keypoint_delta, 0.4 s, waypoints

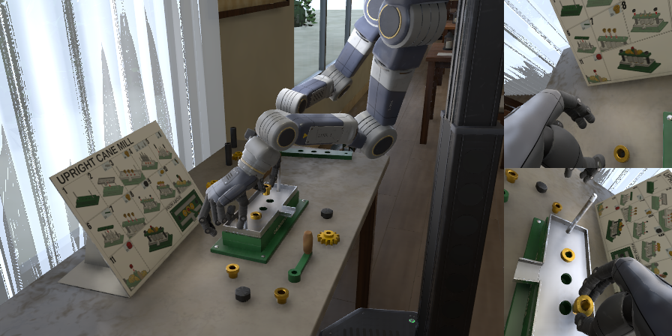R 23 525 1170, 0 100 0, -75 0 -66, 21, tips 14 30 124, 24 66 125, 6 66 125, -10 43 56, -22 42 51. L -72 491 886, 0 100 0, 96 0 27, 44, tips 15 -17 124, 24 -76 125, 7 -76 125, -10 -40 66, -21 -40 60. Base. Camera 622, -1 37 93, 100 3 0

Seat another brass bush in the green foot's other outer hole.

R500500502489501490512500509t502518494i499490497m500491497r500499500l500500500 L500500500t500500500i500500500m500500500r500500500l499500499 B500500500
